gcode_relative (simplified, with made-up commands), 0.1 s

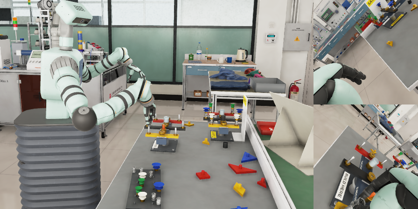R 415 -238 957, -1 3 -100, 58 82 2, 3, tips 13 28 104, 14 50 106, 5 38 53. L 400 412 1038, 0 0 -100, -98 17 0, 81, tips 13 10 103, 18 -89 104, 3 -90 105. Base. Camera 252 -1683 1382, 13 96 -23, 99 -13 1

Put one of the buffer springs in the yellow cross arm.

T1 G91 G1 X0.3 Y0.8 Z-2.3 A0.0 B0.0 C0.0 S0.0
